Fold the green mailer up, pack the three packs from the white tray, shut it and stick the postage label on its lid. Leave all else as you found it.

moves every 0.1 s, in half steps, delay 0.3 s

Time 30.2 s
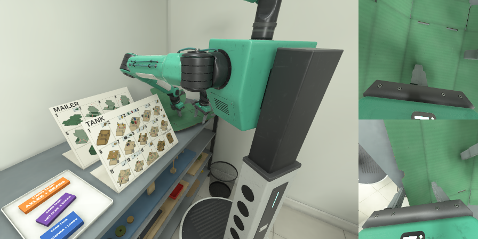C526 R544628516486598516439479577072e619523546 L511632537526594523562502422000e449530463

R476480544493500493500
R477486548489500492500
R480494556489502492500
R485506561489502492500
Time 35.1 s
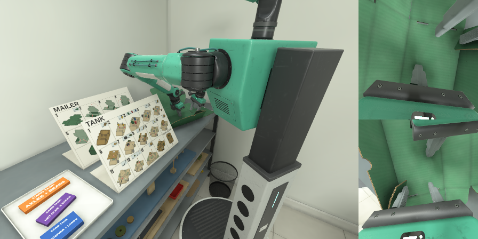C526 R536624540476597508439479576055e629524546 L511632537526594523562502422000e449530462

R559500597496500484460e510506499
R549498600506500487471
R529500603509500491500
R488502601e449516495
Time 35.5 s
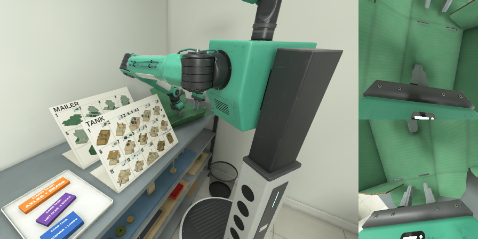C526 R543626560488599490437500578019e632532546 L511632537527594523562502422000e449530462

R453500596500500500500e410528491
R439500582499500504500
R439500570497500507500
R439502541490500516500
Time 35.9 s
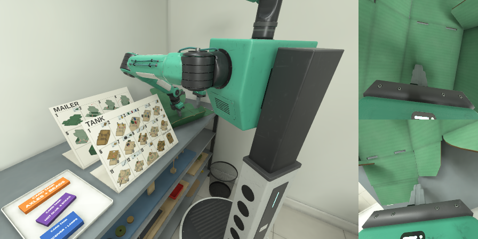C526 R546626582493600493437501578000e628533546 L511632537526594523562502422000e449530462

R430508488475500534500
R441510456470500541500
R486500458483500525500
R523484466497500508500e574484522
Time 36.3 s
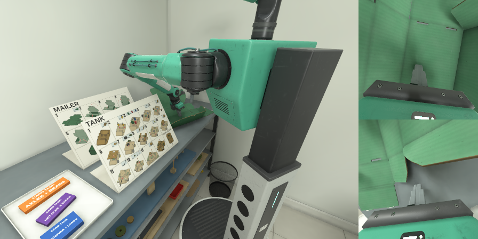C526 R532626594483597485437501578000e607542541 L511632537527594523562502422000e449530462

R541468462505500503500
R536466444509500505500
R507470424517500508500
R474476419525500506500e548458507
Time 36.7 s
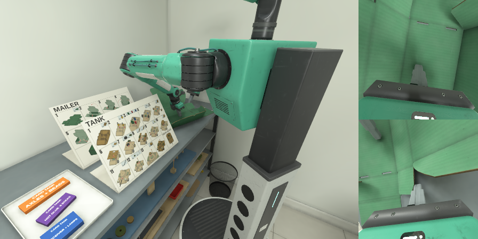C526 R530624585468591475437499578000e614546542 L511632537527594523562502422000e449530462

R455488428531502502500e501454506
R449502445534504499500e468458505
R448516459530504498500
R447524471522504497500
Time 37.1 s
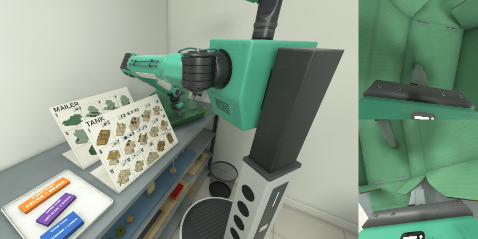C526 R530618570463593490438483577000e633537545 L511632537526594523562502422000e449530462

R449530485
R469520498
R517488506497500496500
R556454496491502493500e546466507
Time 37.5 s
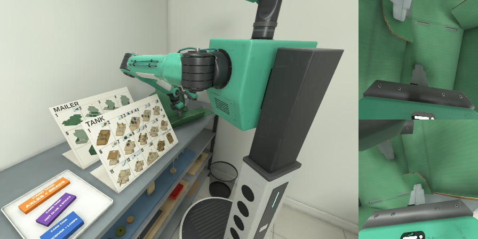C526 R520622562465593510440470574000e625531546 L511632537526594523562502422000e449530462

R568430466482512488500e550446507
R567428448475526483500
R572446465475544479500
R575472491476560477513
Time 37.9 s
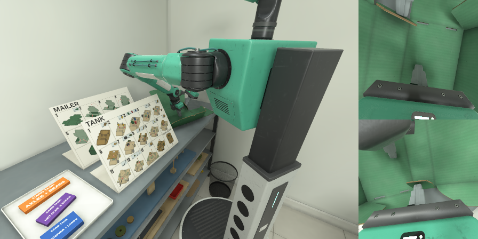C526 R525617561469595506441475577000e626529546 L511632537527594523562502422000e449530462

R574488511479566479500e528478498
R568500520483568480522
R560510526487570484500
R555520528492570487516
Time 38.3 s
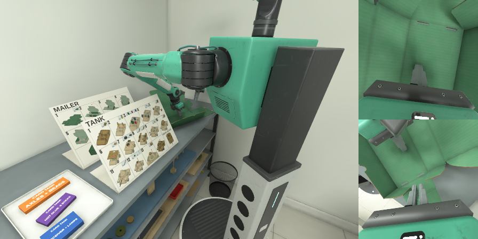C526 R541607555483599497471498596013e636520547 L511632537526594523562502422000e449530463

R551532529494570489500e512508500
R545536532497572490517e510506499
R541540534499572492500e510512501
R537548531499566494518e506524501
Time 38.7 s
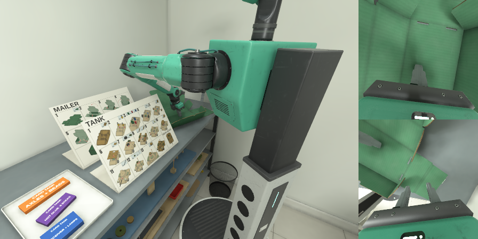C526 R554610561492600495524507597044e642518546 L511632537526594523562502422000e449531462

R530560524499552496500e496526503
R522574513499536496509
R507558507500516498500
R500542502
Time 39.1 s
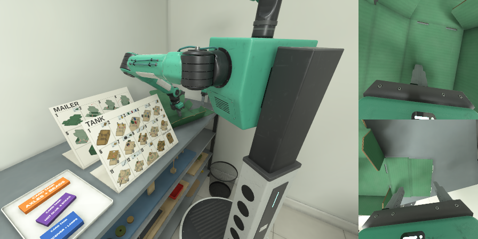C526 R563620568495600496570506572079e644520546 L511632537526594523562502422000e449530463

R500530500502500500500
R500518500
R500510498500500500500
R500508498
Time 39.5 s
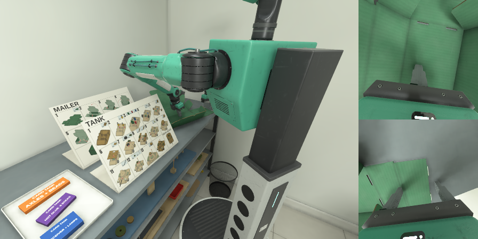C526 R565632570496600497577505563088e642528546 L511632537526594523562502422000e449530462

hold
hold
R490506489 L499530492
R483504478 L499532492
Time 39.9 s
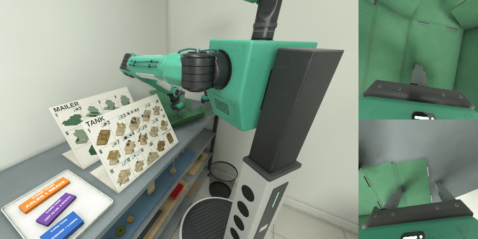C526 R565633570497600498578504563088e642529546 L511632537526594523562502422000e449530462

R480504477
R481502483e488498500
R486492488
R491480491
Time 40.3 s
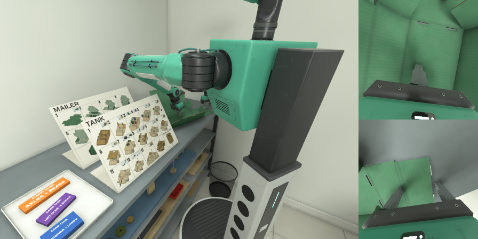C526 R563633568497600498578504563088e641529546 L511632537526594523562502422000e449531462

R486464490
R482454486
R473450480
R472456478
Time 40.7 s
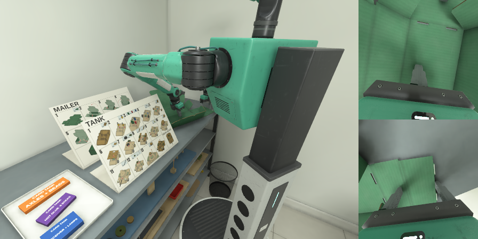C526 R562630567497600498578504563090e640527546 L511632537526594523562502422000e449530462

R489480492e500490502
R511510508e512506500
R528538522495500507500e518530499
R530554524493500509494e524538497
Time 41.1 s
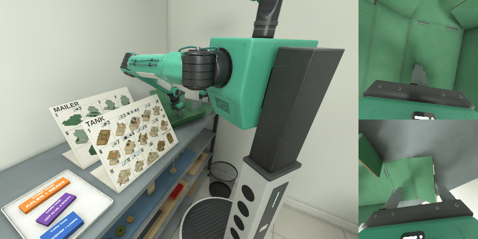C526 R559621564497600498578503563089e640522546 L511632537526594523562502422000e449530462

R518542515493500509500e518536497
R505522505492500511494 L499532492
R493504495492500511500
R487486492492500511495
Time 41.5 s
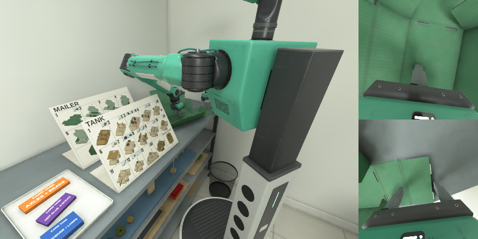C526 R565629568493600494577509563083e644526546 L511632537527594523562502422000e449531462

R486470488491500509500
R484456486491500509483
R479460483493500509500
R468476474493498507474
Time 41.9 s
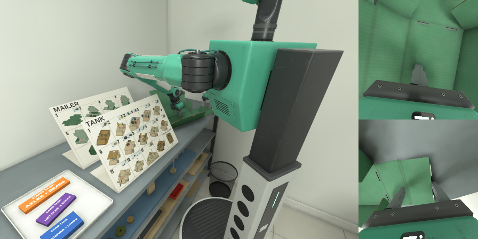C526 R564629568485598488576519562073e648530545 L511632537526594523562502422000e448531462

R475492479495500505500
R482504486497500505476e488502502
R491512495e488506502
R498516498
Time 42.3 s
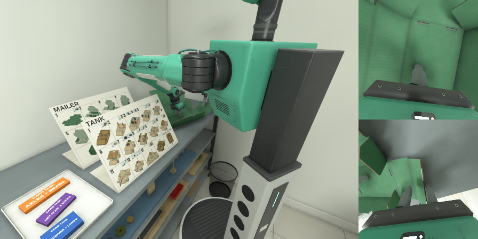C526 R560621565480597484575526561031e650528545 L511632537526594523562502422000e449531462

R500512498
hold
R498500500500500500494
R500500500500500500494
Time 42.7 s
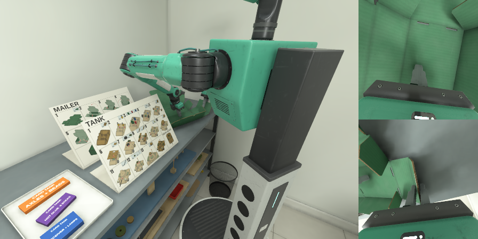C526 R559624564478596483575528560011e649529545 L511632537526594523562502422000e449530462

R505502505
hold
hold
hold
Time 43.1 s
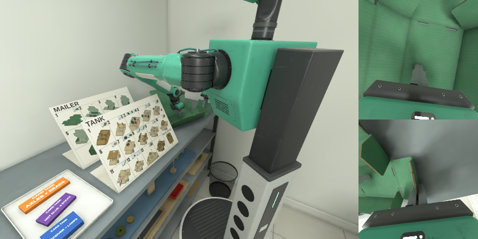C526 R558624563477596482574529560003e649530545 L511632537527594523562502422000e449531462

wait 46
R500490500507502491497
R495482497510502486500
R491472493512500484500
R486464490512500484506
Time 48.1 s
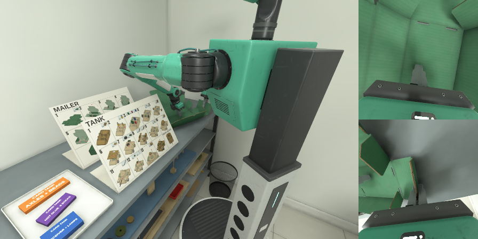C526 R558624563478596483575528560003e649530545 L511632537527594523562502422000e449531462

R479456483512500484500
R471454478512500484500e452456503
R461458471514500482500e437456501
R455462466514500482500e421456497
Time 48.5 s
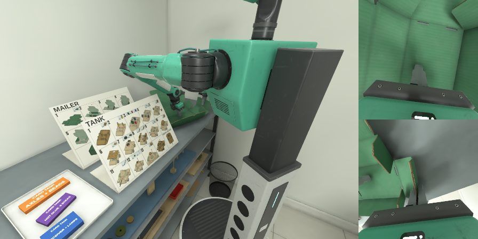C526 R556617561489599492577514562002e644523546 L511632537527594523562502422000e449531462

R450472463514500482500e416466494
R448482461514500482500e412478491
R450492463510500486500
R457498470507500491500
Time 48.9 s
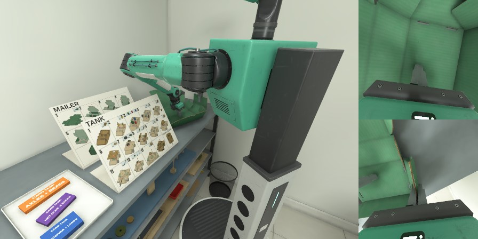C526 R548609554503600503578496562002e631513546 L511632537526594523562502422000e449530462

R478500485503500495500
R498494500500500500510
R521478517492500511508
R534460527483496521505
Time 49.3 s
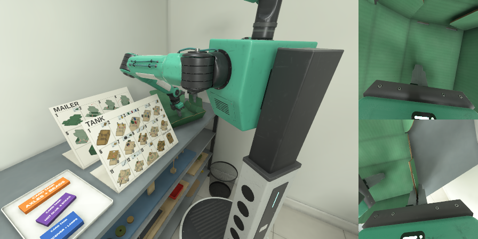C526 R539607547514598511577482561002e614509544 L511632537527594523562502422000e449530462

R525446521481476523500
R505442505487454522497e565492503 L501532494
R485472496493434521500e539508502 L507528503
R477510497497422521497e525532504 L514526516
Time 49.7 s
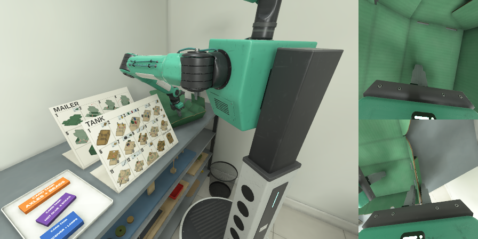C526 R543601551504600504576495565016e623508545 L511632537527594523562502422000e449530462

R486530512499418522500e523546505 L528524542
R499534533501416524497e531552504 L543524562
R511546547503416524500 L553524573
R514558557508418525497 L556524581e574542548
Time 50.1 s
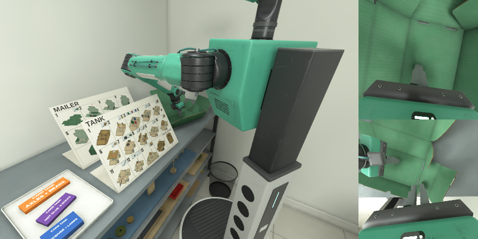C526 R540597550487599496533508594010e634510546 L512632539526594522562501422000e450531464

R514562555510422525500 L554526577e580542547
R513558549511430523500 L548526564e575542540
R507546537509446517500 L537526547
R503530524506464511500 L527526530
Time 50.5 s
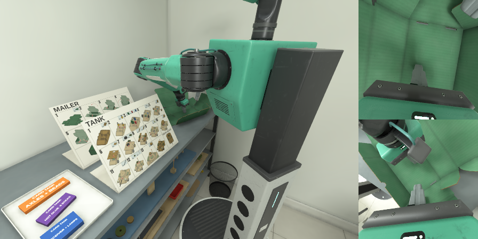C526 R542607561474596488470504595000e641523546 L522632556526594522562501422000e462536473

R501514510503482506500 L514528510
L506532499
R500500500 L503532495
hold
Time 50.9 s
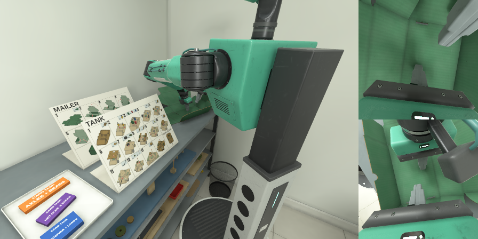C526 R543616568468593482438494578000e642534545 L527632565526594522562501422000e473540479

hold
hold
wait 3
R498502500
hold
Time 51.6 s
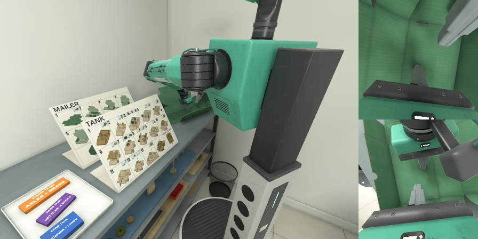C526 R543616568468593482438494578000e643535545 L527632565526594523562501422000e473540479

hold
R500500502
R497506496
R494520487500498500500
R491538477500496500500
R490556473500496500500
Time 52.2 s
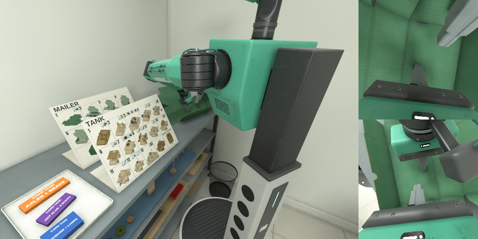C526 R543616568468593482438494578000e642535545 L527632565526594523562501422000e473540479

R491560477e481528497
R495546491500498500500
R498532500
R500522500
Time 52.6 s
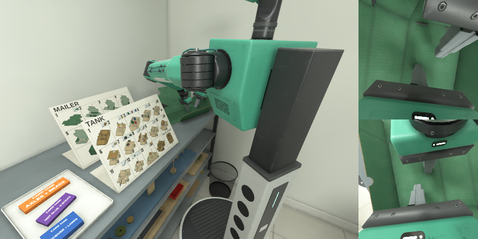C526 R541626563469593481436494577000e640539545 L527632565526594523562501422000e473540479

R500518500 L501522494
R500522500 L499504492
R502524500 L483486466498498498500
L455470428498496498500e428452464
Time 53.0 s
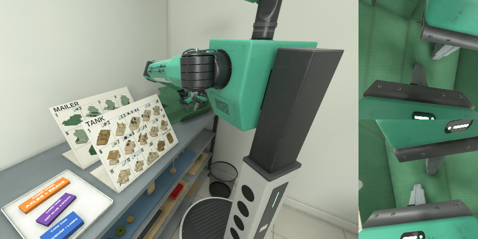C526 R540632562468593481436493576000e638543544 L527632565526594523562502422000e473540479

L431466403494496503500e414438450
L423480390489496510500e426442450
R500524500502500500500 L421492388484498516500e438446450
Re493510497 L419496391483500519500e449454453
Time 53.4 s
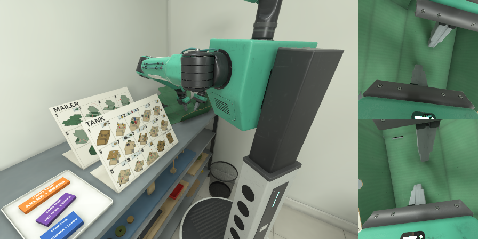C526 R540632562468593481436494576000e638543544 L521628554526594522564501423000e464534475

L435500386483500521500e455466456
L460500380485500522500e462484459
L499500385489500522500e478494475
Re492518499 L543500393497500521500e495512493
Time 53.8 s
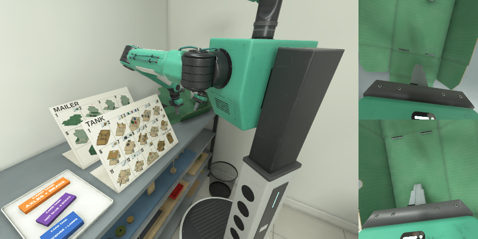C526 R540632562468593481436493576000e638543544 L504626529514598512565500424000e450522464

L574500426509500519500e515520518
L587500475524502513500e536520541
Re492514497 L578500511527502506500e541520543
L557500528525502502500e533522532
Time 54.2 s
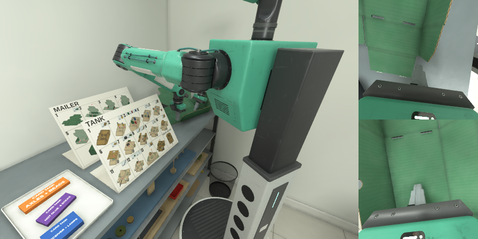C526 R540632562468593481436493576000e638543544 L508626505498600508565508424000e444521457

L530500526518502499500e521518517
L510502513
hold
hold
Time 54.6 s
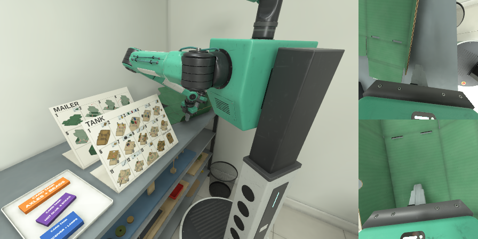C526 R540632562468593481436493576000e638543544 L523626508493596527563525426000e451525465

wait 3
L498504502
hold
L498502502
hold
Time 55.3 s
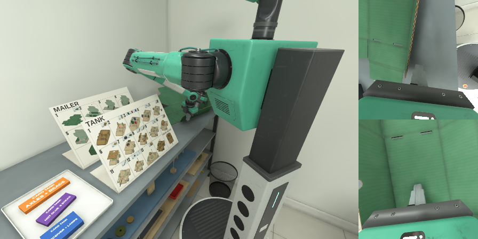C526 R540632562468593481436493576000e638543544 L524626509494596529563526427000e452526466

hold
R505526495 L488500516
R507528491 L478500529
R509528491 L475498534
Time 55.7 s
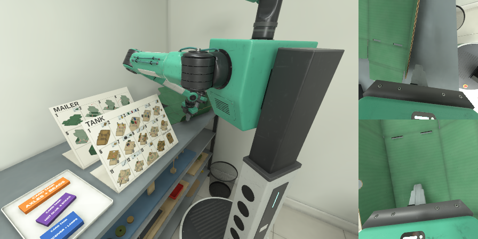C526 R540632562468593481436493576000e638543544 L523626509494596529563526427000e452526466

L475498534
L476500542e500488502
L479500552
L493500562
